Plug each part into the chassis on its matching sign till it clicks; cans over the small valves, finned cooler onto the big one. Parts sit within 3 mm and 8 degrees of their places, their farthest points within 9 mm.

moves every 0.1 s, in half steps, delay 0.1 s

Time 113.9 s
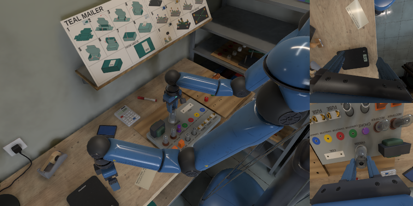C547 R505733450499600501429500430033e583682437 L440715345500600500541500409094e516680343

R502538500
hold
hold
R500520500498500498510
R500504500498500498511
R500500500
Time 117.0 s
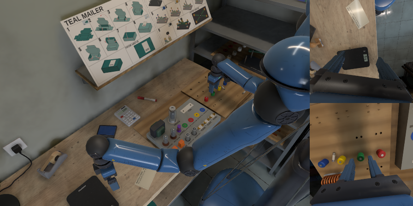C547 R573752505500600499429500430040e620693441 L440715345500600500541500409094e516680343

hold
hold
hold
R500512500
R500524500
R500530500
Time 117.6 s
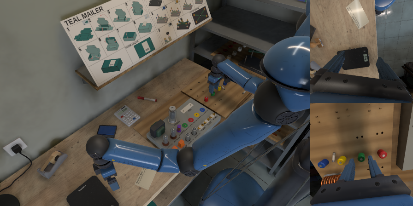C547 R573755505500600500429500430040e620693441 L440715345500600500541500409094e516680343

R502532498500500500493
R500526498
R500518500
hold
hold
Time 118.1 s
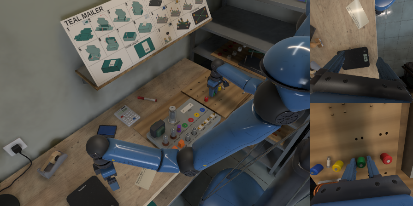C547 R573761505500600500429500430033e619693441 L440715345500600500541500409094e516680343

R500500500500500500467
hold
hold
hold
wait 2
R500488500
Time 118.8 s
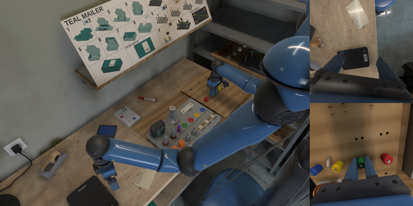C547 R573761505500600500429500430023e619693441 L440715345500600500541500409094e516680343

R500474498
R493458491
R484448479
R469448459
R455454440
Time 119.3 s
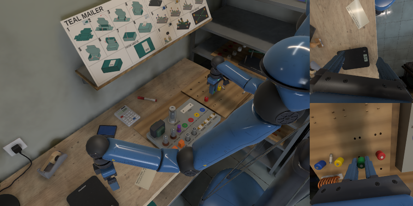C547 R570752502500600500429500430023e620694439 L440715345500600500541500409094e516680343

R442462425
R433470414
R429480408
R427488408
R428492406
